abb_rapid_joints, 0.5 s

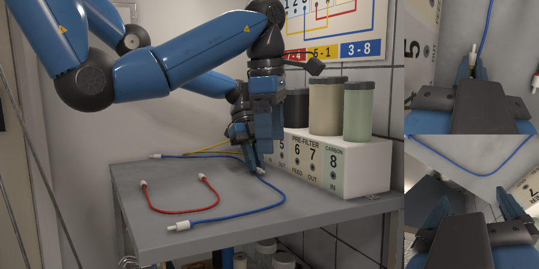R joints -2 15 99 0 -110 -136, 530 -200 142, 6 0 -100, 67 74 4, 94. L joints -8 40 30 32 -69 -94, 619 26 18, -1 -50 -86, -100 1 0, 14. Torso joints 747. Camera 199 -763 277, 32 93 -18, 94 -33 -4
T_ROB_R: MoveAbsJ [-1.9,15.3,98.5,0.0,-110.2,-135.6], vmax, fine, tool0;
T_ROB_R: g_MoveTo 94.0;
T_ROB_L: MoveAbsJ [-8.2,39.9,29.8,32.3,-68.8,-94.2], vmax, fine, tool0;
T_ROB_L: g_MoveTo 13.5;
Set_torso [746.8];

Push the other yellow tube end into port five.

T_ROB_R: MoveAbsJ [-1.9,15.2,98.7,0.0,-110.3,-135.6], vmax, fine, tool0;
T_ROB_L: MoveAbsJ [-8.9,30.8,52.1,29.4,-75.4,-78.5], vmax, fine, tool0;
T_ROB_L: g_MoveTo 0.0;
